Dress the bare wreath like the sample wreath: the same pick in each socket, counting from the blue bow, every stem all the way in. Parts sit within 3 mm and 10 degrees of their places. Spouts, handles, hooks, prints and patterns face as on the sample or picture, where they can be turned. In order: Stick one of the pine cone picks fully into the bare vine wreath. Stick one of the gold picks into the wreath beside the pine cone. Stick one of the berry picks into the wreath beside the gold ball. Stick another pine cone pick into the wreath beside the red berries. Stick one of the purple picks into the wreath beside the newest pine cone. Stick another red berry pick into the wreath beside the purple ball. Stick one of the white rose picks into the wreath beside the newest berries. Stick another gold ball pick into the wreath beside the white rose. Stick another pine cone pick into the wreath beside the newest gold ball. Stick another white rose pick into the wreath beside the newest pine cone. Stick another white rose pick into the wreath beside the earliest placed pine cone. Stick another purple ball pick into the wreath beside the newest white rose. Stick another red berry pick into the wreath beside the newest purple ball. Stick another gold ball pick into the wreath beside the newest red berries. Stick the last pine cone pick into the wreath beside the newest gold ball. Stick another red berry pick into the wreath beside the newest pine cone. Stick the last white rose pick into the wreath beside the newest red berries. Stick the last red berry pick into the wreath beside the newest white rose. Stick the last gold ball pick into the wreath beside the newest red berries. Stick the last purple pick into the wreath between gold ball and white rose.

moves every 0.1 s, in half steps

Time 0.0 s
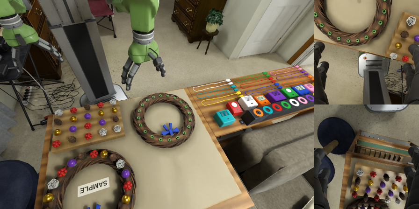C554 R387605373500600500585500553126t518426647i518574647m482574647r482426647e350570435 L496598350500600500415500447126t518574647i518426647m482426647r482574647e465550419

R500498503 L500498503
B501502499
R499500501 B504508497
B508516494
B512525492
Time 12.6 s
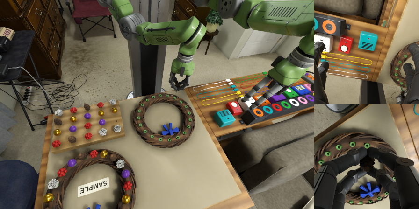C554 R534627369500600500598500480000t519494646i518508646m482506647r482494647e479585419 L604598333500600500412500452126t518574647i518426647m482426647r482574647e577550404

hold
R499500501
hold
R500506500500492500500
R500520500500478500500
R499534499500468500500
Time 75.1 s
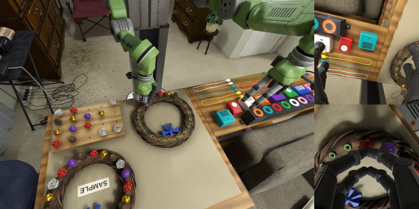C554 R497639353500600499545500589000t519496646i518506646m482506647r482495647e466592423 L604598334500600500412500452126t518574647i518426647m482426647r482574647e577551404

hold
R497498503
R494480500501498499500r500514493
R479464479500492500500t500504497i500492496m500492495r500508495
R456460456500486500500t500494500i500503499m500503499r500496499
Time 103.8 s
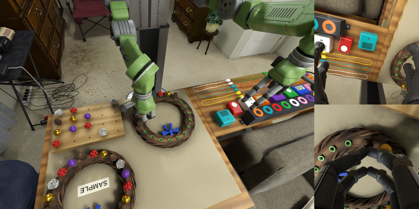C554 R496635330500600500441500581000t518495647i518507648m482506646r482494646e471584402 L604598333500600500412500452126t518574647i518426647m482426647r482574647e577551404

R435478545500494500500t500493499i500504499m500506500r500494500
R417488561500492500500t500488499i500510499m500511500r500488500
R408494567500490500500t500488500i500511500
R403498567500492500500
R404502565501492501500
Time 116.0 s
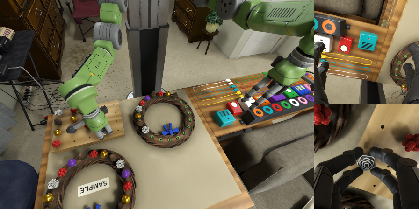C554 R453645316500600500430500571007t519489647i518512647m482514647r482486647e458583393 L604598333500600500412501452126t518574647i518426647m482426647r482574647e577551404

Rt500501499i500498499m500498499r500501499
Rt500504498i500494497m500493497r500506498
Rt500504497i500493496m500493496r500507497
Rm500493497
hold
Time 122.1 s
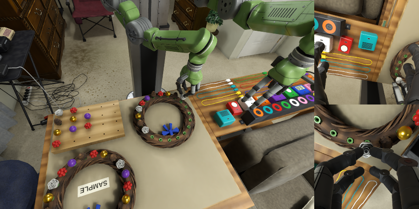C554 R545633365500600500430500571006t519489647i518512647m482511647r482489647e487587413 L604598333500600500412500452126t518574647i518426647m482426647r482574647e577551404

R506504508t500505500i500495500m500494500r500505500
R501508504t500505500i500495500m500495500r500506500
R497510503t500504500i500495500m500496500r500505500
R496512501t500502499i500498499m500497499r500503499
R496516501t500506497i500492497m500491496r500508496
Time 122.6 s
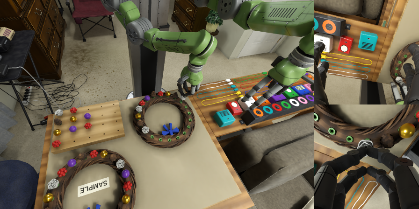C554 R546635366500600500430500571000t519494647i518508647m482507647r482493647e487587414 L604598333500600500412500452126t518574647i518426647m482426647r482574647e577551404

R494524503t500507497i500491496m500489495r500510495
R494526503
R496526501
R496522501t500507497i500490496m500489495r500510495
R496518501i500489495m500488494r500511494
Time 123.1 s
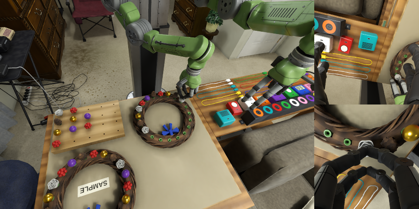C554 R546639366500600500430501571000t519495646i518507646m482505647r482494646e486589414 L604598333500600500412500452126t518574647i518426647m482426647r482574647e577551404

Rt500508496i500487495m500486494r500513494
Rt500509496i500486494m500485493r500514494
R496514501
Rm500486493
R496510501
R496496501
R492480500t500508496i500487494
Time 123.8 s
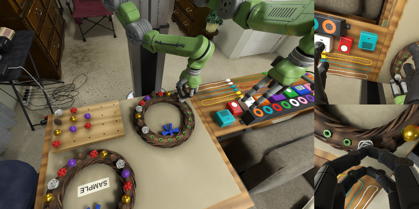C554 R545639366500600500430500571000t519496646i518507646m482505647r482494647e487589414 L604598333500600500412500452126t518574647i518426647m482426647r482574647e577551404

R466464492500502500500t500504497i500492496m500492495r500508495
R435458486500506500500t500495499i500502499m500502498r500498498
R407472480500508500500t500490501i500508501m500510500r500491500
R392488475500508500500t500490501i500509501
R387498472500508500500m500508501r500493501
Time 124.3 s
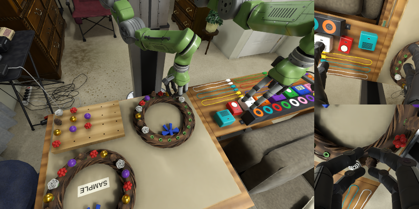C554 R528632361501600500433501574008t519487647i518512646m482512646r482488646e477589417 L604598333500600500412500452126t518574647i518426647m482426647r482574647e577551404

R388502470501508501500
R387502469501508501500
R388500470500508503500
R387500472499508501500
R385500473499508501500
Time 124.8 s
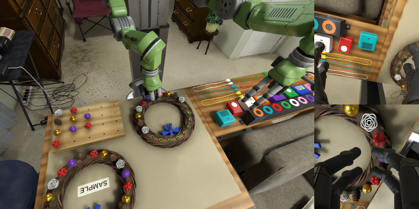C554 R499632353501600500439501579015t519484647i518515647m482515647r482485646e467589421 L604598333500600500412500452126t518574647i518426647m482426647r482574647e577551404

R385500473500508503500
R387500472500508503500
R387500469499508501500
R387498469499508501500
R388498470500508503500
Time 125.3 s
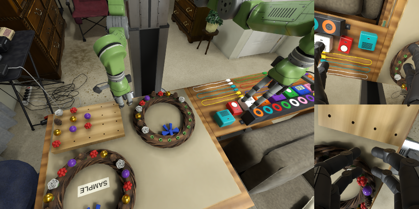C554 R469632345501600500445501584015t519484647i518516647m482515647r482485646e462588420 L604598333500600500412500452126t518574647i518426647m482426647r482574647e577551404

R388500470500506503500
R387500472499508501500
R388500473499508501500
R392508472500508503500
R404518475500508503500
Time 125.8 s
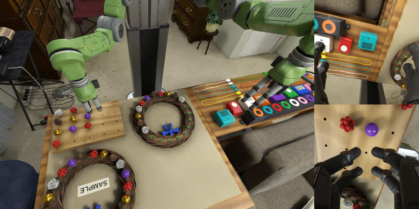C554 R440633337501600500451500587015t519484647i518516647m482515647r482485646e455586411 L604598333500600500412500452126t518574647i518426647m482426647r482574647e577551404

R438532486499508501500
R475538494499506501500
R494528500499504501500
hold
hold
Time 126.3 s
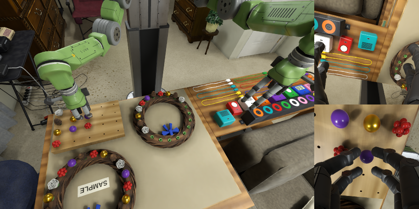C554 R431640335501600500455500589015t519484647i518516647m482515647r482485646e452588409 L604598333500600500412501452126t518574647i518426647m482426647r482574647e577551404

hold
hold
hold
R499512501
R500526503
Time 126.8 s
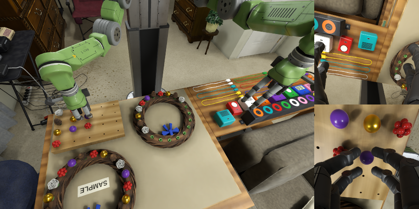C554 R431642335500600500455500589015t519484647i518516647m482515647r482485646e452588409 L604598333500600500412501452126t518574647i518426647m482426647r482574647e577551404

R501530501
R501524501t500503500i500497500m500497500r500502500
R500516503t500506500i500495500m500495500r500505500
R500508503i500495500
Rt500506500i500495500m500495500r500505500
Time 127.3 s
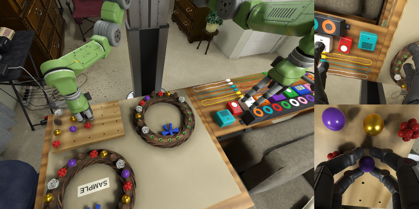C554 R431647335500600500455500589005t519489647i518511647m482511647r482489647e453590409 L604598333500600500412501452126t518574647i518426647m482426647r482574647e577551404

Rt500505500i500495500m500495500r500505500
Rt500505500i500495500m500495500r500505500
Rt500504500i500495500m500495500r500505500
Rt500503498i500496498m500496498r500504498
R500496503t500504498i500495497m500495497r500505497
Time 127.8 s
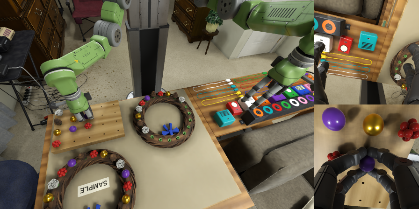C554 R431647335500600500455500589000t519494647i518507647m482507647r482493647e453590409 L604598333500600500412501452126t518574647i518426647m482426647r482574647e577551404

R500484503t500505498i500493497m500493497r500506497
R500466503m500494498
R501446501
R503430503
R517414506
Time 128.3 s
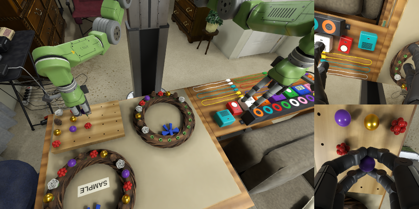C554 R432634335500600499455501589000t519495647i518507647m482506646r482493646e452587409 L604598333500600500412501452126t518574647i518426647m482426647r482574647e577551404

R537412508
R571440514
R600472518
R615492521
R617496521
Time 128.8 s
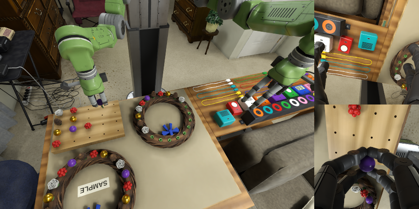C554 R454624339500600499455500589000t519495647i518507647m482506646r482493646e458583412 L604598333500600500412501452126t518574647i518426647m482426647r482574647e577551404

R615500521
R613500522
R613500522e525498506
R615500521e527496501
R615500521e528500494
